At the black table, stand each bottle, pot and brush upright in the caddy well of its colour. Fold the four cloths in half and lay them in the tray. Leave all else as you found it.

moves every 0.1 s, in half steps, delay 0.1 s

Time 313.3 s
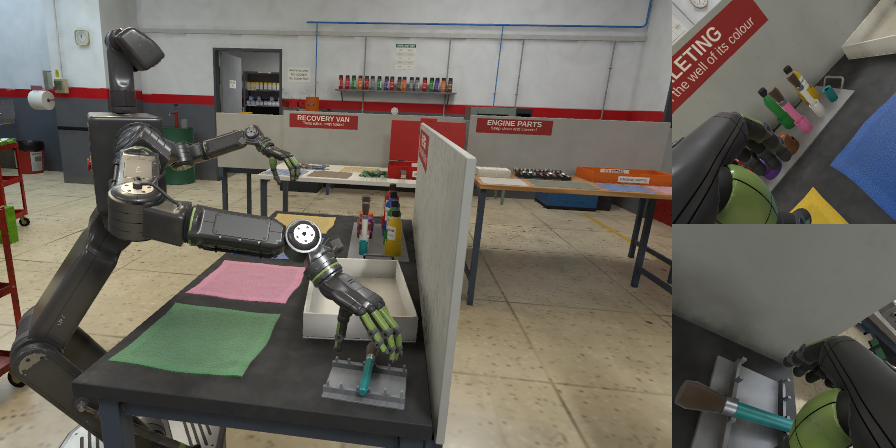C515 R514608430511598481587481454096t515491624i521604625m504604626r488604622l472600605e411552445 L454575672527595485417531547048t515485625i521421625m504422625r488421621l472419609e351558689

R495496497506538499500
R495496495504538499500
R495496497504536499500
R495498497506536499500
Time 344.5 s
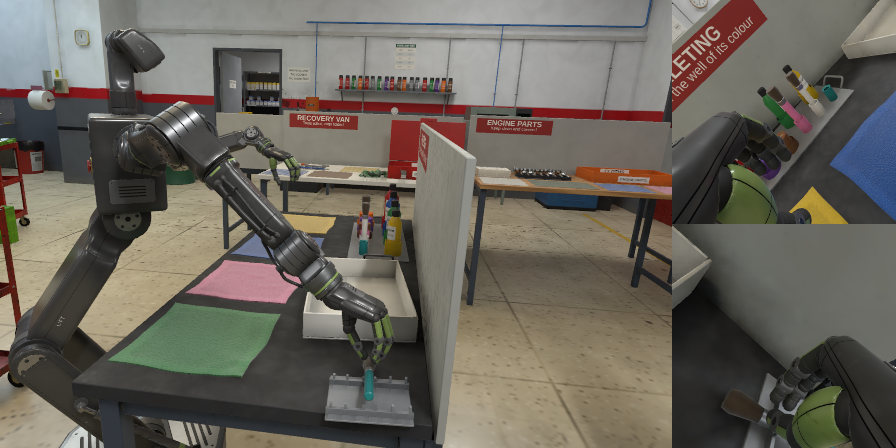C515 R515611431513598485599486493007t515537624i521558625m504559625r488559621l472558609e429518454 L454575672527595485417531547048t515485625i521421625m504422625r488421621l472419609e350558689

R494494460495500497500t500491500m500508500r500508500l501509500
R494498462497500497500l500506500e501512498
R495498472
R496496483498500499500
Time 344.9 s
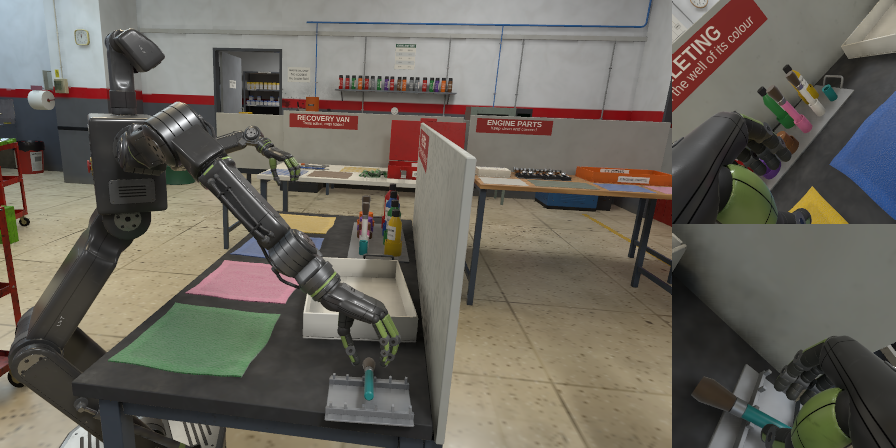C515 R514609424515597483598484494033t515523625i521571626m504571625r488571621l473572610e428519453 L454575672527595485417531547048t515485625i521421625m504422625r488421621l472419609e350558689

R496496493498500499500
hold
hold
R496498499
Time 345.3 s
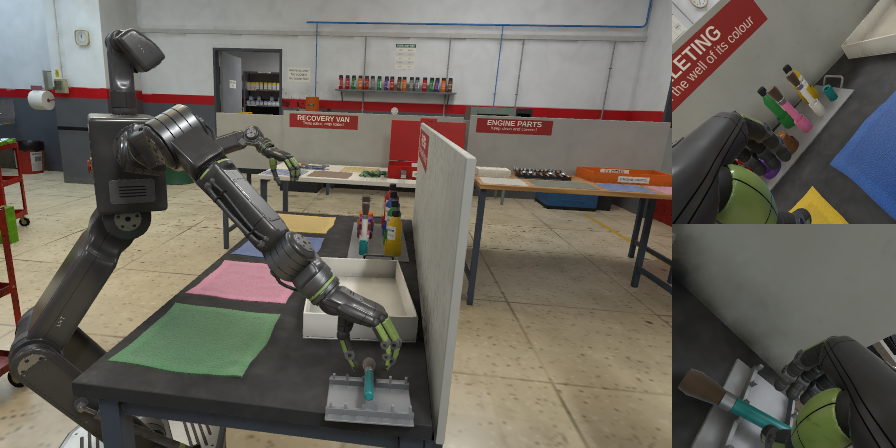C515 R514609421516597482598483494034t515523624i521571626m504571625r488572621l472574610e428520453 L454576672527595485417531547048t515485625i521421625m504422625r488421621l472419609e350558689

Rt500503500i500498500m500499500r500498500l500498500
R496500501496500499500t500502500m500498500
R497502503492500500500
R495506503486500502500m500499500
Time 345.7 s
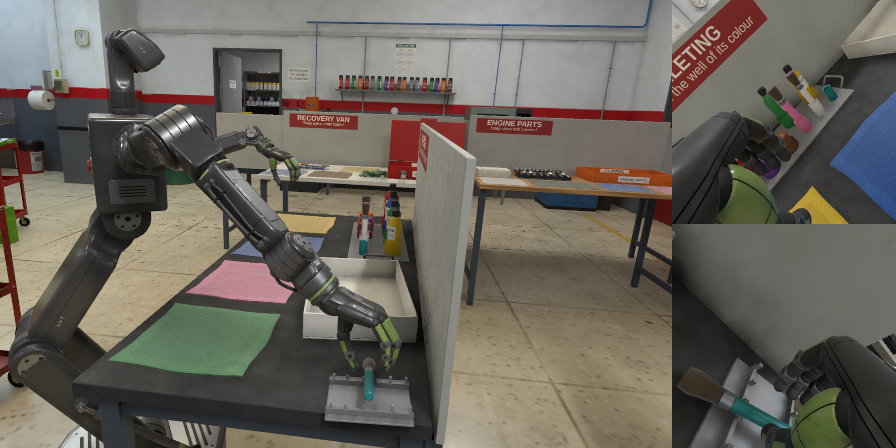C515 R514610421516597480598483494031t515524624i521570626m504570625r488570621l472573610e428520452 L454576672527595485417531547048t515485625i521421625m504422625r488421621l472419609e350558689

R495508503482500501500
R495512505482500501500
R497514505482500503500
R496516501486500502500
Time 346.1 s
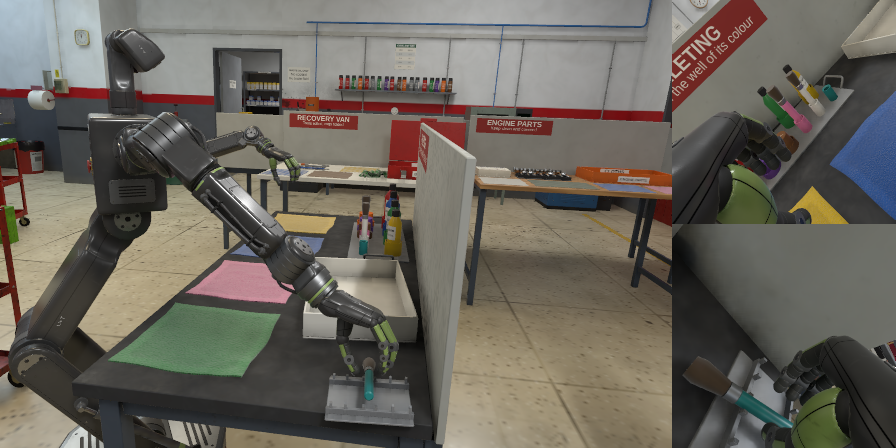C515 R514612421516594469598483496030t515524624i521569626m504569625r488570621l472572610e424524450 L454576672527595485417531547048t515485625i521421625m504422625r488421621l472419609e350558689

R496518501492500500500
R497518503
R497516503
R498506500
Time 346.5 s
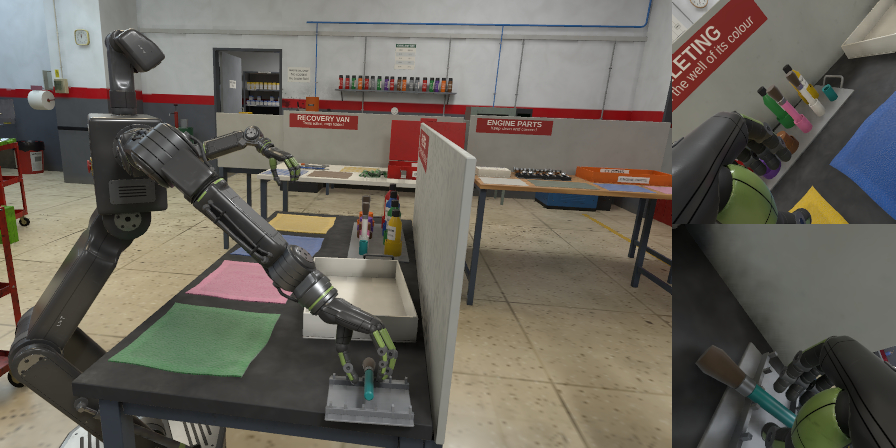C515 R514617421515592463599483498030t515524624i521569626m504569625r488570621l472572610e424529449 L454576672527595485417531547048t515485625i521421625m504422625r488421621l472419609e350558689

hold
hold
R496498501
hold
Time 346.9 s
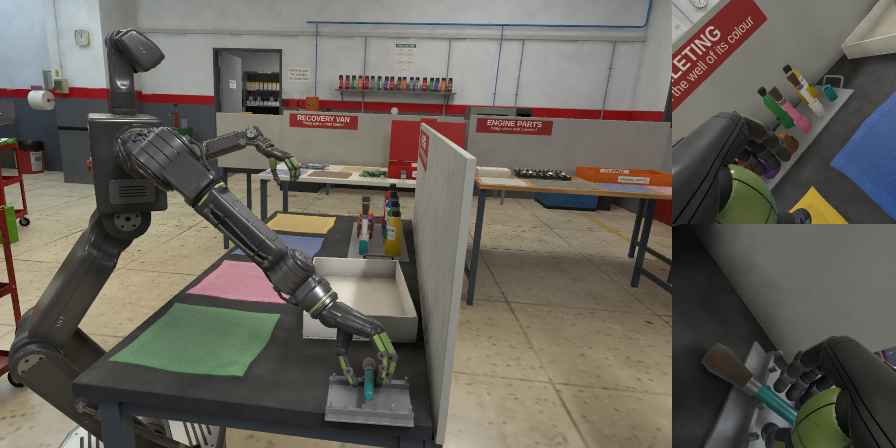C515 R514617421515592463599483498030t515524624i521569626m504569625r488570621l472572610e424529449 L454576672527595485417531547048t515485625i521421625m504422625r488421621l472419609e350558689

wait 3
Rt500505500i500494500m500495500r500496500l501495500
hold
Rt500505500i500494500m500495500r500496500l500495500
Rt500505500i500494500m500495500r500496500l500494500
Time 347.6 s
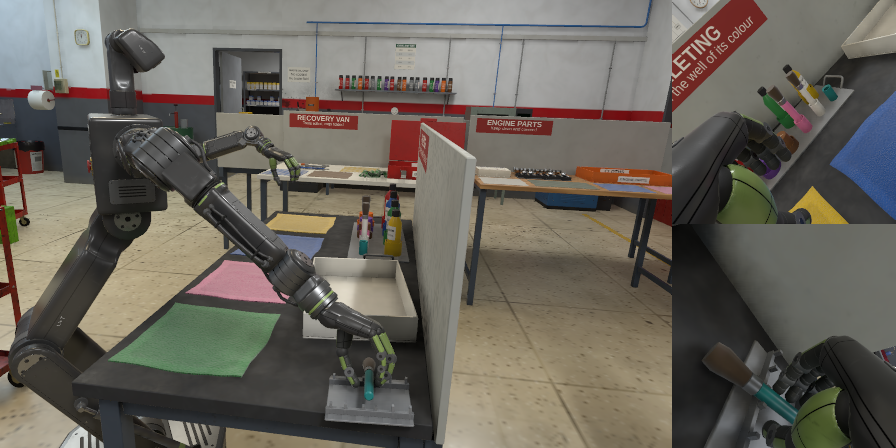C515 R514618421515592463599483498023t515528625i521565626m504566625r488567621l473569610e424529449 L454576672527595485417531547048t515485625i521421625m504422625r488421621l472419609e350558689

Rt500504500i500494500m500495500r500496500l500494500
Rt500505500i500498500m500495500r500496500l500494500
Rt500505500m500494500r500496500l500494500
Rt500500499m500495500r500496500l500494500
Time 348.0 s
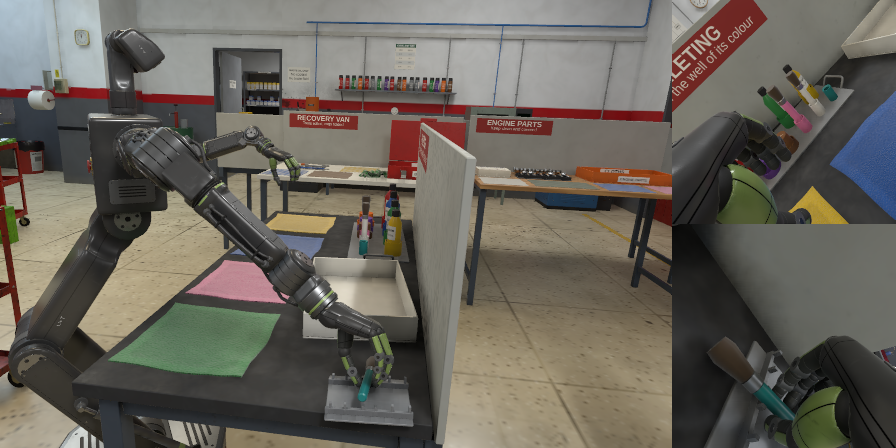C515 R514618421515592463599483498013t515532625i521560626m504560626r488562621l472562610e424529449 L454576672527595485417531547048t515485625i521421625m504422625r488421621l472419609e350558689

Rt500504499i500495499m500499499r500492500l500495500
Rt501511497i500491498m500498498
Rt501518495i499490497m500498498
Rt502519494i499490497m500496498
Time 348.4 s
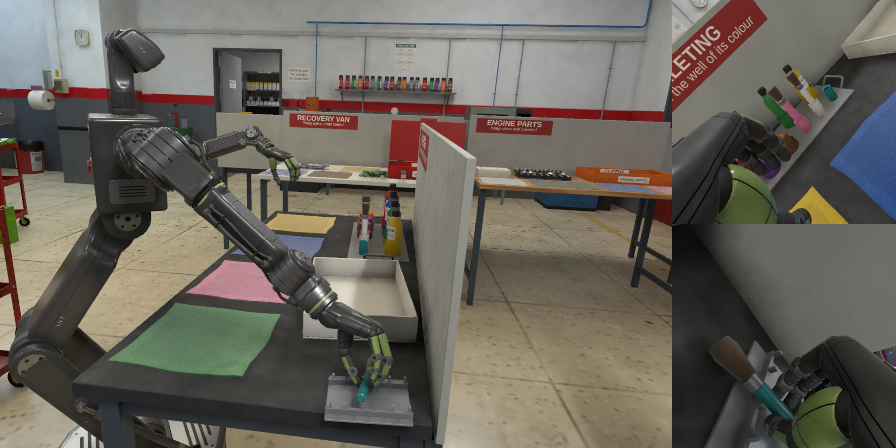C515 R514618421515592463599483498011t515533625i521559626m504559625r488555622l472556610e424529449 L454576672527595485417531547048t515485625i521421625m504422625r488421621l472419609e350558689

Ri499489497m500494498r500498499l500499500
Rt501518494i500489496r500497499
hold
hold
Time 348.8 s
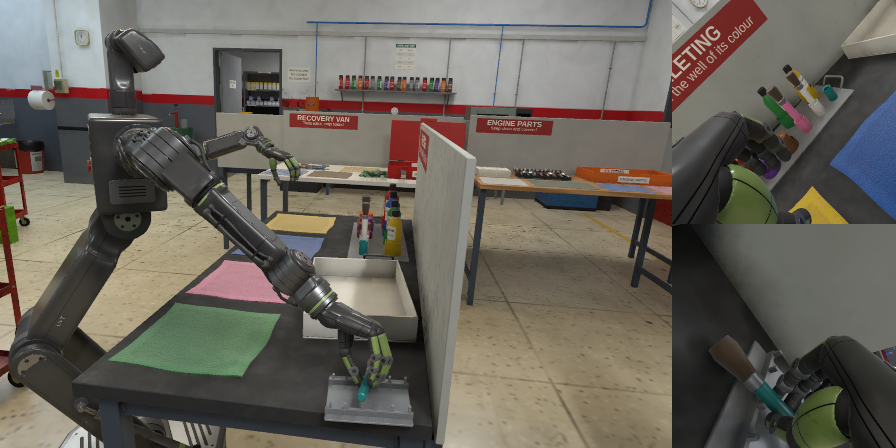C515 R514618421515592463599483498009t515535625i521559626m503558625r487554622l472555610e424529449 L454576672527595485417531547048t515485625i521421625m504422625r488421621l472419609e350558689

R498496509
R499496519
R500496525
R500496525
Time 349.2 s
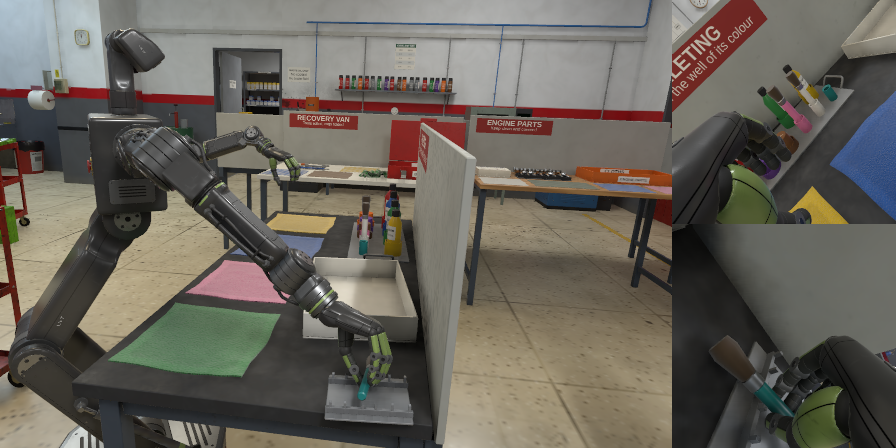C515 R514618423515592463599483498009t515534625i522559626m503558626r487554622l472554610e424529449 L454576672527595485417531547048t515485625i521421625m504422625r488421621l472419609e350558689

R500496523
R500498525
R500498525
R500498523
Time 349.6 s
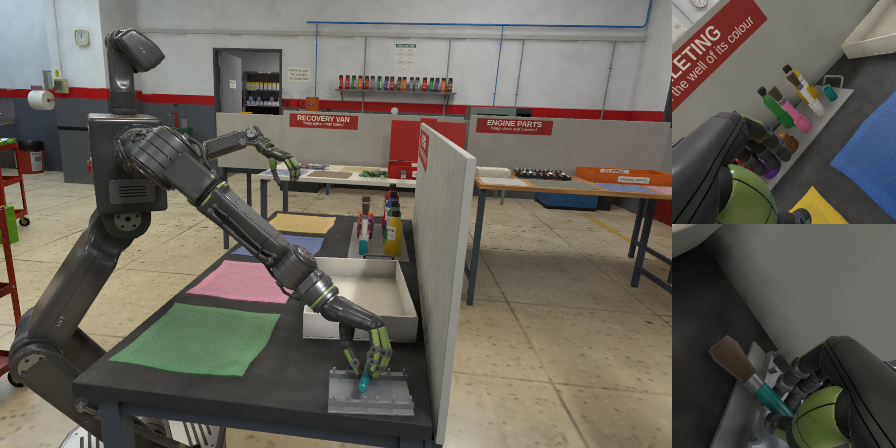C515 R515618428515592463598483498009t515534625i522559626m503558626r487554622l472554610e424529449 L454576672527595485417531547048t515485625i521421625m504422625r488421621l472419609e350558689

R499496521
R499498519
R499498513
hold
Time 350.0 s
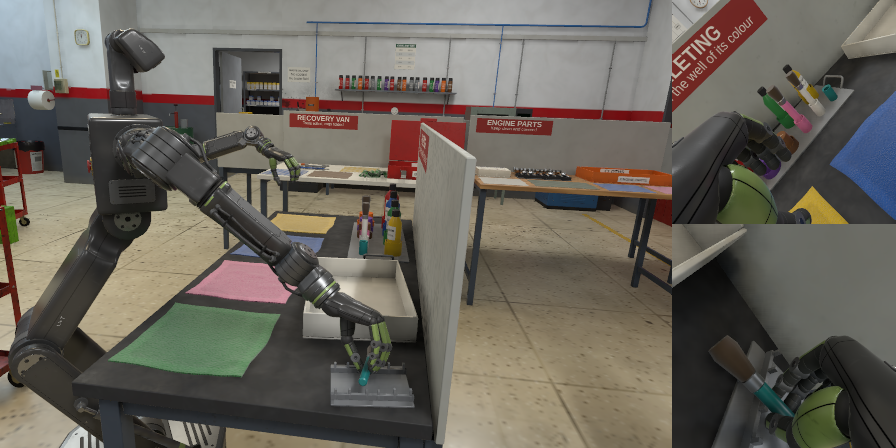C515 R515618432515592463598483498009t515534625i522559626m503558626r487554622l472554610e424529449 L454576672527595485417531547048t515485625i521421625m504422625r488421621l472419609e350558689

hold
hold
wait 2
R496496499
hold
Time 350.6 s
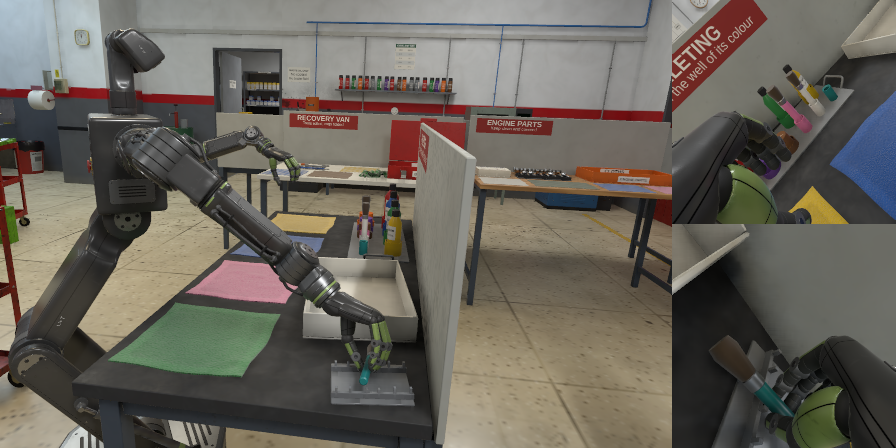C515 R515618433515592463598483498009t515534625i522559626m503558626r487554622l472554610e424529449 L454576672527595485417531547048t515485625i521421625m504422625r488421621l472419609e350558689

R496498499
hold
hold
R498496500
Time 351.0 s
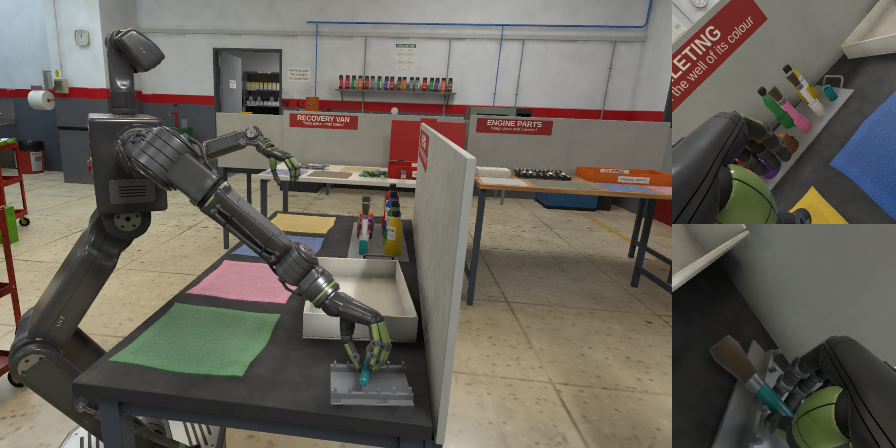C515 R515618433515592463598483498009t515534625i522559626m503558626r487554622l472554610e424529449 L454576672527595485417531547048t515485625i521421625m504422625r488421621l472419609e350558689

R498488500t500518493i498489496r501497499
R498480500
R498474499
R496472499
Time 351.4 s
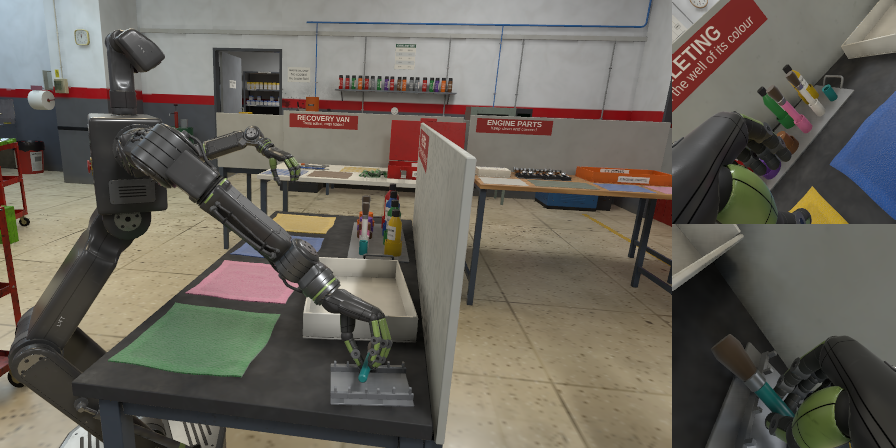C515 R515616432515592463598483498009t515534624i520559626m503558626r488553621l472554610e424528449 L454576672527595485417531547048t515485625i521421625m504422625r488421621l472419609e350558689

R496474499
R498480500
R498488500
hold
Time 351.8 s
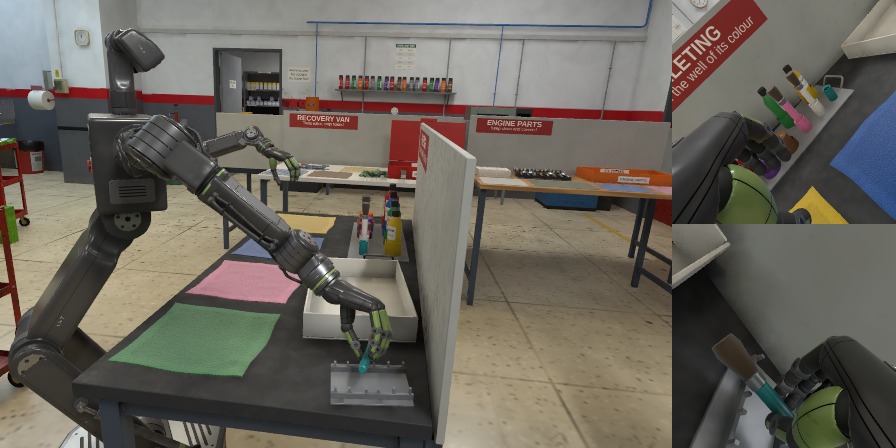C515 R515611432515592463598483498009t515534624i520559626m503558626r488553621l472554610e423524449 L454576672527595485417531547048t515485625i521421625m504422625r488421621l472419609e350558689

Rt499517494m501495497r500498499
hold
hold
Re493508496
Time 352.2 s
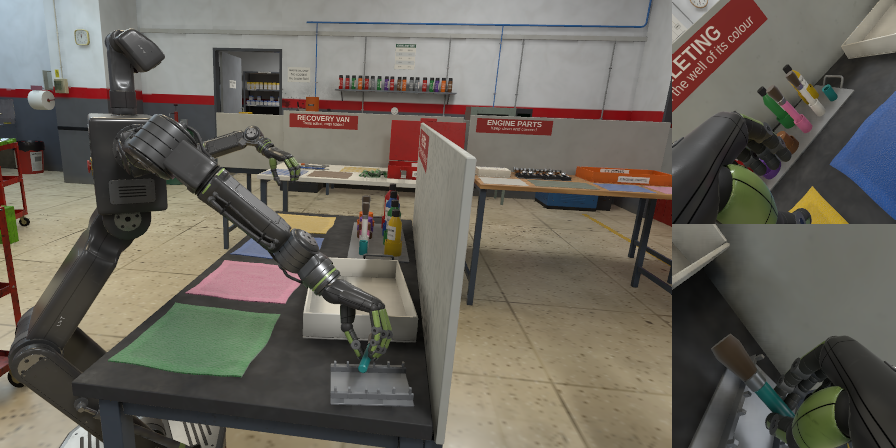C515 R515611432515592463598483498009t515534624i520559626m504558625r488553621l472554610e423524449 L454576672527595485417531547048t515485625i521421625m504422625r488421621l472419609e350558689

hold
hold
R492484502498500500500e488498495
R488470503
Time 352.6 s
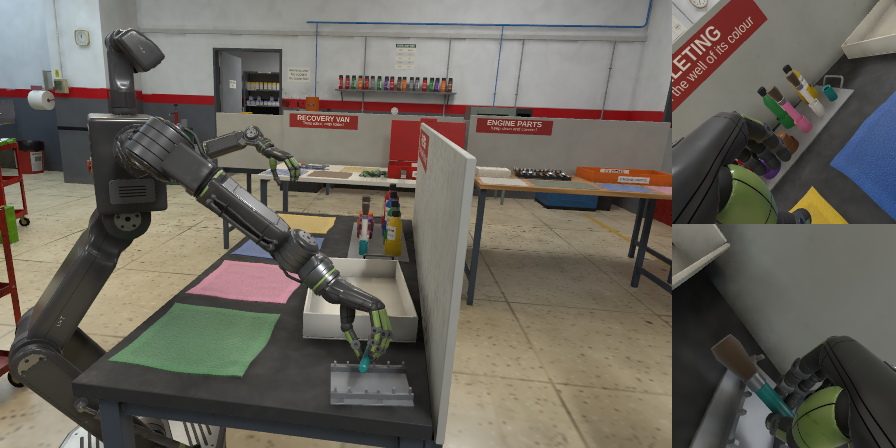C515 R515611432515591463599483498009t515534624i520559626m504558625r488553621l472554610e422525448 L454576672527595485417531547048t515485625i521421625m504422625r488421621l472419609e350558689

R485456506
R480450509
R480442518502498500500
R481438532506496500500
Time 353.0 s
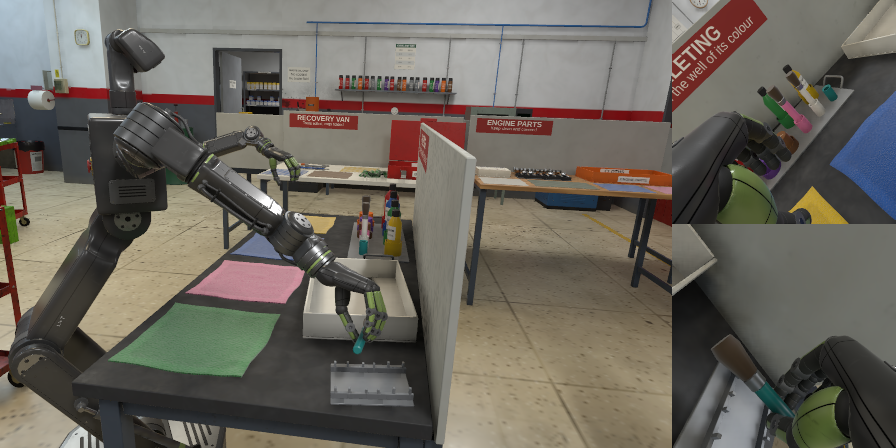C515 R512602434515591462598483498009t515534624i520559626m504558625r488553621l472554610e418519448 L454576672527595485417531547048t515485625i521421625m504422625r488421621l472419609e350558689

R489444554515492500500
R497452575520488499500
R501458591524484498500
R502464597526484497500
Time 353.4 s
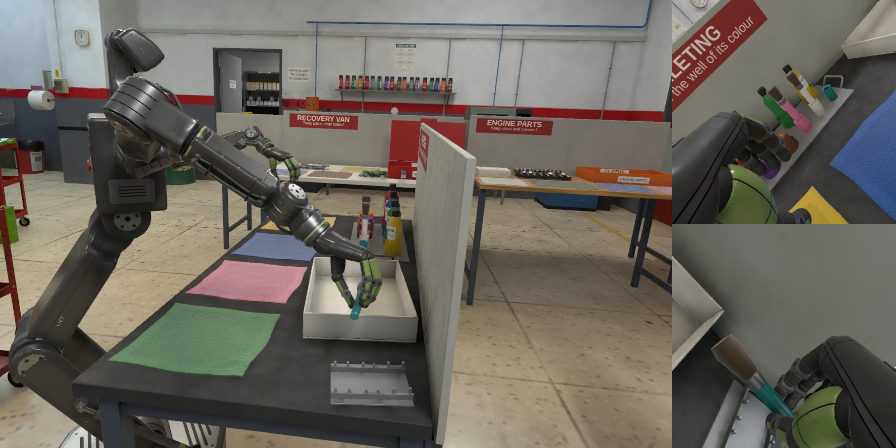C515 R511591447518595474598482503009t515534624i520559626m504558625r488553621l472554610e415509449 L454576672527595485417531547048t515485625i521421625m504422625r488421621l472419609e351558689

R503468600527484499500
R503470600527484499500
R505472600528484497500
R506474602528486497500
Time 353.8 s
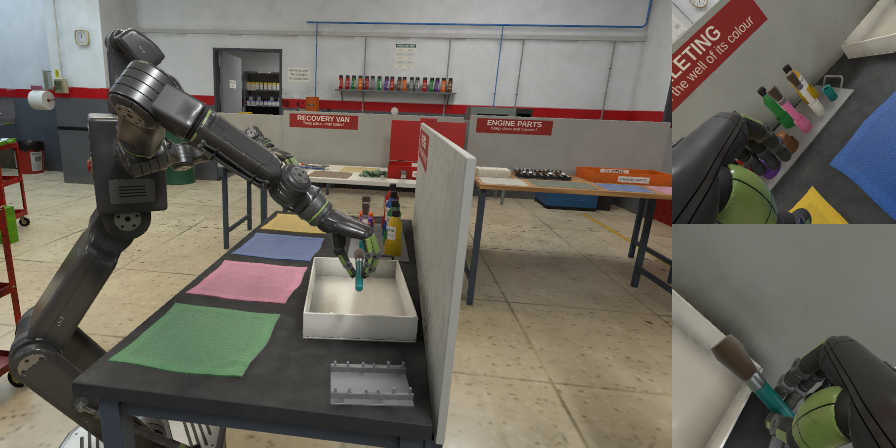C515 R512585472520598499597480511009t515534624i520559626m504558625r488553621l472554610e416502453 L454576672527595485417531547048t515485625i521421625m504422625r488421621l472419609e351558689

R504478602529486499500
R504480602529486499500
R504482602531488498500
R504486602531488498500
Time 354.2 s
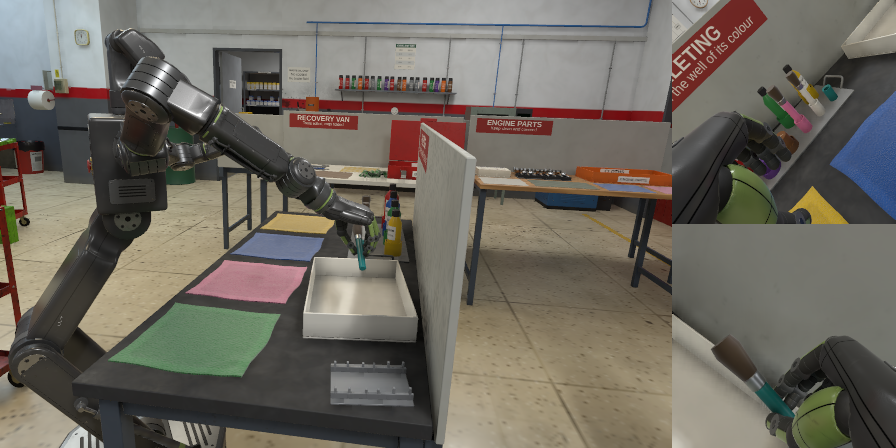C515 R513581492520596518596477516009t515534624i520559626m504558625r488553621l472554610e419501455 L454576672527595485417531547048t515485625i521421625m504422625r488421621l472419609e351558689

R504492602530490496500
R504496602530490496500
R504498604532490498500
R504500602531492500500
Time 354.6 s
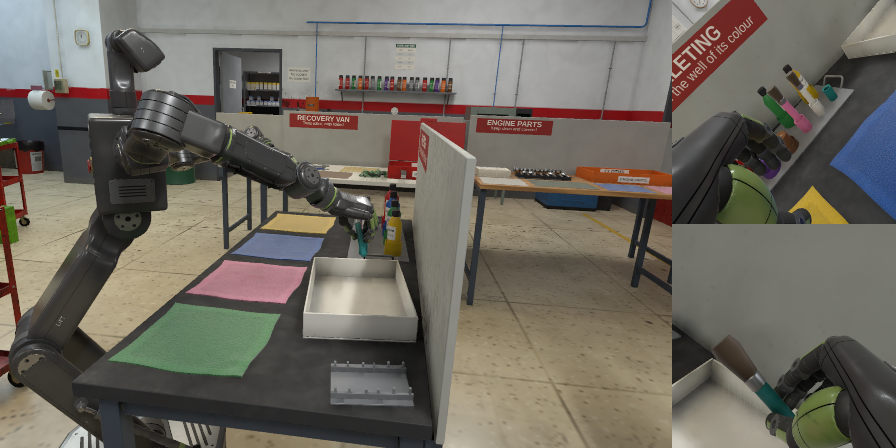C515 R515580519519588544594471517009t515534624i520559626m504558625r488553621l472554610e425518451 L454575672527595485417531547048t515485625i521421625m504422625r488421621l472419609e350558689

R504502602531494500500
R504502602532494498500
R506504602535496499500
R506506604535498499500
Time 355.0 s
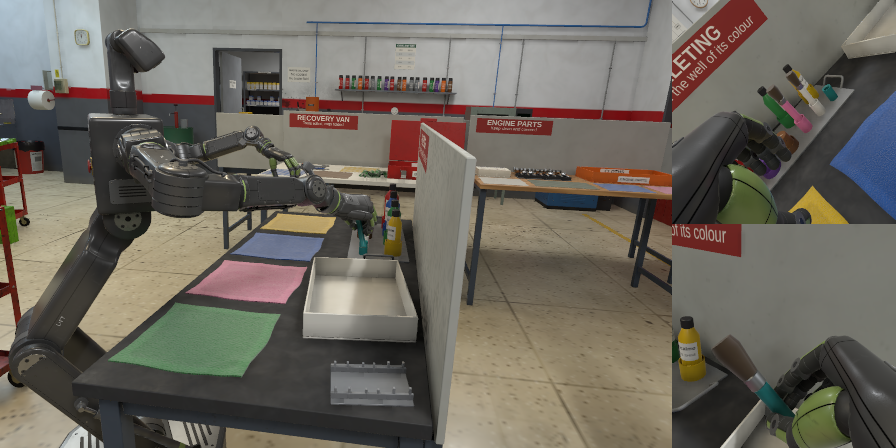C515 R516580539517577562594468514009t515534624i520559626m504558625r488553621l472554610e429543452 L454576672527595485417531547048t515485625i521421625m504422625r488421621l472419609e350558689

R505510606533500502500
R507514606533502502500
R508516603536504503500
R510518603536508503500
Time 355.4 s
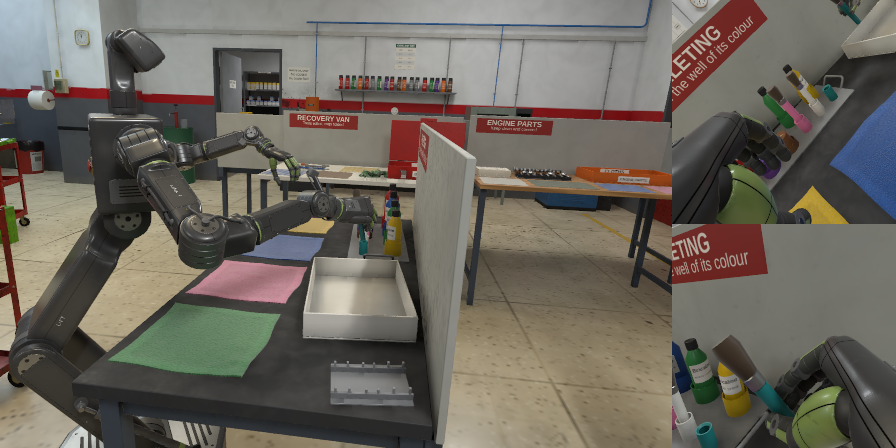C515 R517583562516559579594468505009t515534624i520559626m504558625r488553621l472554610e434571466 L454576672527595485417531547048t515485625i521421625m504422625r488421621l472419609e350558689

R511518600534512506500
R511520598533514508500
R511516590529516507500
R511514582523518509500
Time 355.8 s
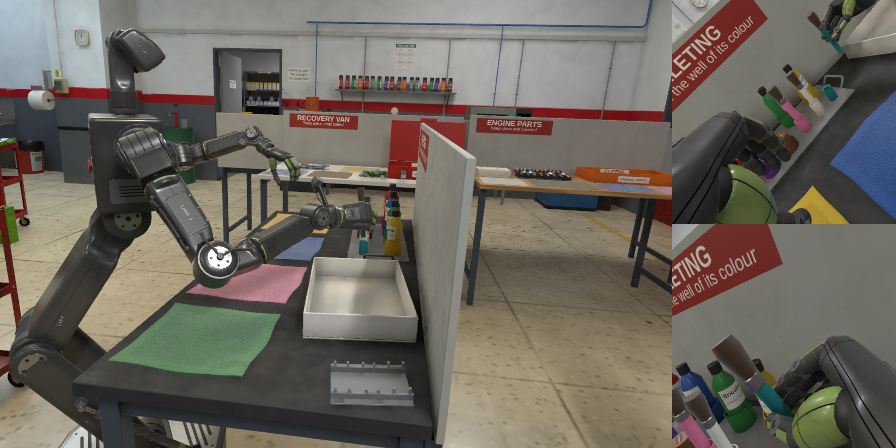C515 R520586584521539590596473490009t515534624i520559626m504558625r488553621l472554610e433593491 L454576672527595485417531547048t515485625i521421625m504422625r488421621l472419609e350558689

R510512570519520510500e466550639
R511508557515520509500e458536643
R510506547510518508500e444522661
R507506535508516506500e437502671
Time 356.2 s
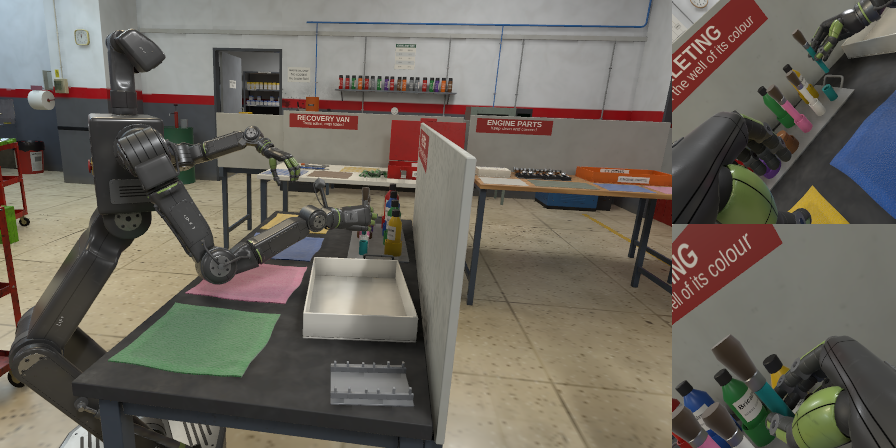C515 R523588599531529591595481473009t515534624i520559626m504558625r488553621l472554610e425604520 L454576672527595485417531547048t515485625i521421625m504422625r488421621l472419609e350558689

R501512529505512505500e446488642
R499512519503508503500e466482593
R500512506e484490541
R500510498e498498507
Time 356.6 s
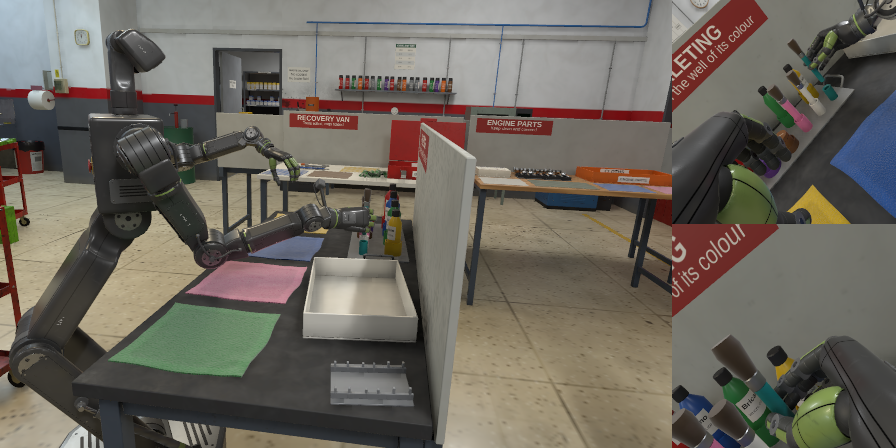C515 R524591605537527589593486466009t515534624i520559626m504558625r488553621l472554610e414603548 L453576673527595485417531546048t515485625i521421625m504422625r488421621l472419609e350558689

R501506496e503502495
hold
hold
R498496499
